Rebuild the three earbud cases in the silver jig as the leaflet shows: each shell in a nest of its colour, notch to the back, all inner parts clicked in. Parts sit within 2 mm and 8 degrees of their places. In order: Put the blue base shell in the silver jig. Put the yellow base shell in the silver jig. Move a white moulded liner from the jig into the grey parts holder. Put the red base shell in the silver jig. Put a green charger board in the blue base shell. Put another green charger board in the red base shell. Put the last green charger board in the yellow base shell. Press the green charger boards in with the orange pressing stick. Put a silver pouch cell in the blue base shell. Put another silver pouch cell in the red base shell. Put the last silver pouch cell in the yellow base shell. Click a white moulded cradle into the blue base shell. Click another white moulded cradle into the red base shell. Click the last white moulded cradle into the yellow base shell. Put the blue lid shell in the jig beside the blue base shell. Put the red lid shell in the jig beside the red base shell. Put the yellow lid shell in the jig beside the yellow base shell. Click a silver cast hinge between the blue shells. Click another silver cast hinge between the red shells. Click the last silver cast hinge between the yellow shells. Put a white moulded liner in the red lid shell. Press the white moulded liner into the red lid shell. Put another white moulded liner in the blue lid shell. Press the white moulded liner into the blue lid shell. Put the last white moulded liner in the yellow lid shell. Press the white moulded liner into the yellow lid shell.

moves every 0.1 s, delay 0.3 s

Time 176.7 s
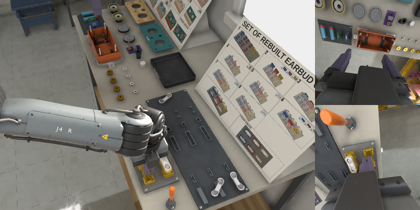C548 R490690354500600500407500464002e419594330 L437655509500600500536500407094e355597471

R500502500
R499501500
R498500500
hold
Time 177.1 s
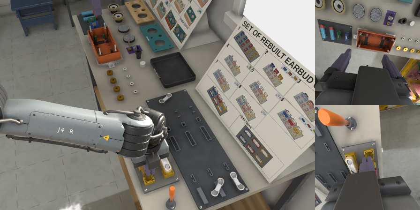C548 R491691354500600500407500464002e420594330 L437655509500600500536500407094e355597471

R499501500
R499502500
R500502499
R500502499
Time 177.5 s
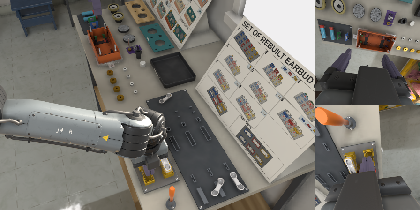C548 R490691354500600500407500464002e420594330 L437655509500600500536500407094e355597471

hold
hold
hold
hold
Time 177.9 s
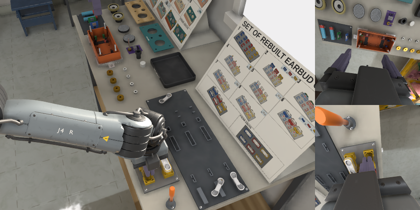C548 R490692354500600500407500464002e420594330 L437655509500600500536500407094e355597471

R500501500
R500503500
R499504500
R499504500
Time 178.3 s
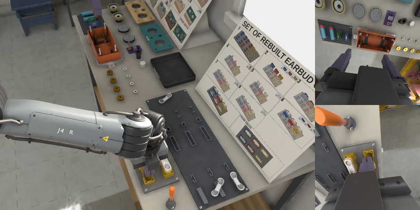C548 R490692354500600500407500464002e420594330 L437655509500600500536500407094e355597471

R499504500
hold
hold
R499501500
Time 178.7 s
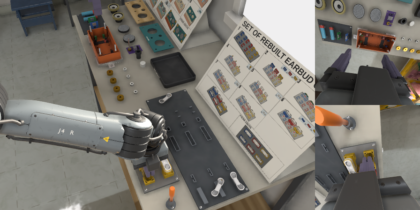C548 R490693354500600500407500464002e420594330 L437655509500600500536500407094e355596471

R499500500500500500510
R499500500
hold
hold
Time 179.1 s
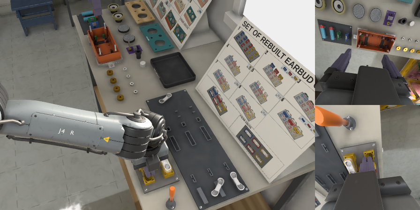C548 R490693353500600500407500464002e420594330 L437655509500600500536500407094e355597471

hold
hold
hold
hold
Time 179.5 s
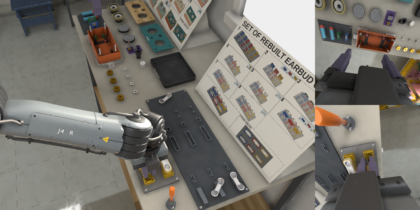C548 R490693353500600500407500464012e420594330 L437655509500600500536500407094e355597471

R502487506500496500517
R504477515500490500500
R507479528500480500500e512503499
R509487541500470500500
R512493546500466500500
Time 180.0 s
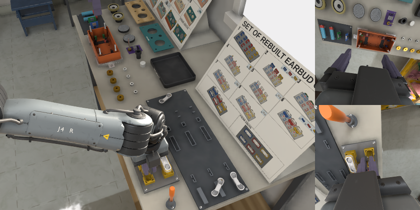C548 R491689355500600500409500460012e420594330 L437655509500600500536500407094e355597471

R512498548500465501500
R511500548500466501500
R511500548500466500500
R511500547500465500500
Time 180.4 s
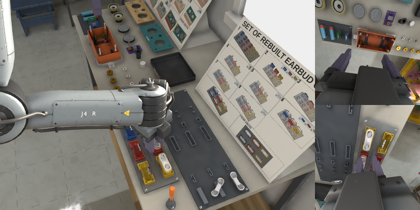C548 R495684373500600500436500424029e428596331 L437655509500600500536500407094e355597471

R511500547501465500500
R511500548501466500500
R511500548500466500500
R511499548500466500500e538499530
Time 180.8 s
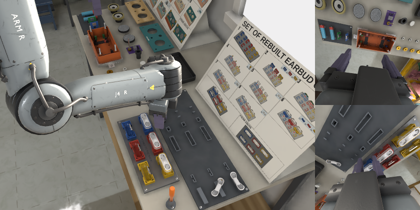C548 R500684395500600500484500401029e444600338 L437655509500600500536500407094e355597471

R511500547501466501500
R511502543501468501500
R509504539500472500500
R506507530500479500500
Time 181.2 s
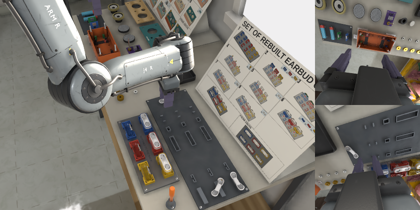C548 R504684416500600500537500407029e460601350 L437655509500600500536500407094e355597471

R504510520501486500500
R503514510500493500500
R501515504500497500500
R500509502
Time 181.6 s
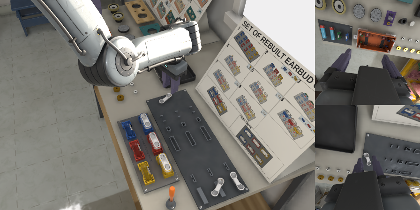C548 R508687432499600500569501428029e472598364 L437655509500600500536500407094e355597471

hold
hold
hold
R500506500
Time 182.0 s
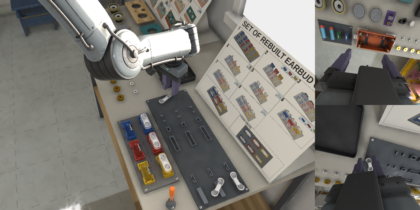C548 R508692433499600500573501431029e475598367 L437655509500600500536500407094e355597471

R500511500
R500510500
R500507500
R500504500
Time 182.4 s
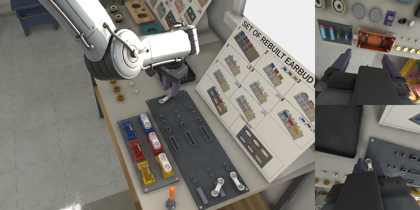C548 R508693433499600500572501431029e475598367 L437655509500600500536500407094e355597471

hold
hold
R500500500501499499485
R500500500
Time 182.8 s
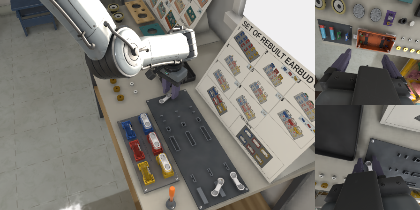C548 R508696433499600500572501431029e475598368 L437655509500600500536500407094e355597471

R500500500500500500500
hold
hold
R500500499
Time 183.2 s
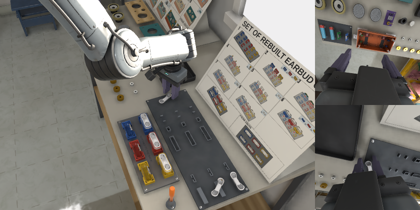C548 R508696433500600501573501432023e475598367 L437655509500600500536500407094e355597471

hold
hold
hold
R498487498500503500500
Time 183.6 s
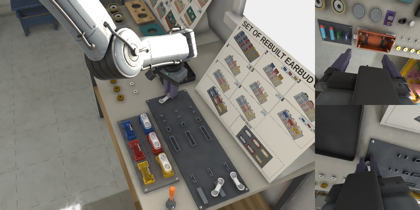C548 R508696433500600501573501431018e475598368 L437655509500600500536500407094e355597471

R495476495500507500500
R489476485500517501500
R484481477499528501500
R481489473499533500500e468509477
R480496473499534500500
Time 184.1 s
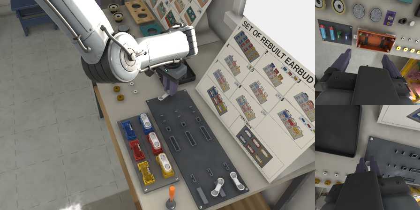C548 R508691432500600501569501428018e473598365 L437655509500600500536500407094e355597471

R481499472500534500500
R480501472500533500500
R480501472499533500500
R481500473499534500500
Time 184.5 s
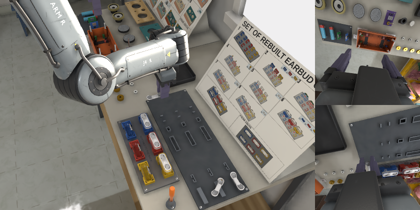C548 R500685421500600501529501404018e459602355 L437655509500600500536500407094e355597470

R481500474500533500500
R481500473500533500500e466494482
R481500473500533500500
R482501473500533500500
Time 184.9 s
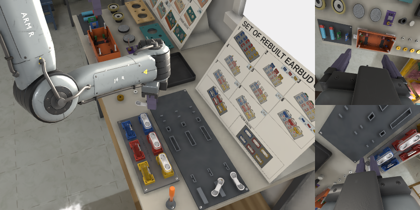C548 R491685409500600500478500403018e442603346 L437655509500600500536500407094e355597470

R481501473499533500500
R481502474499532499500
R484505478500528499500
R488509482500522500500e485491490
